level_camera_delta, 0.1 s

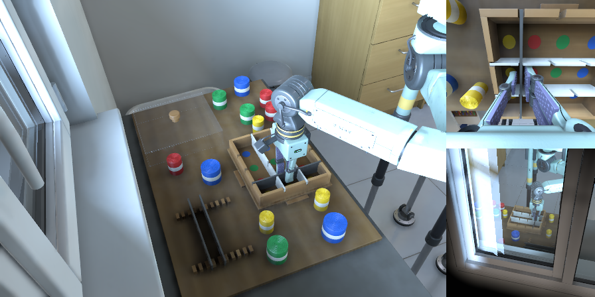R 112 727 633, 0 100 0, -33 0 94, 14. Base. Camera 781, -5 70 71, 100 7 0

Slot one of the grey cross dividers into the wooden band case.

R500498500500500500501 B500500500
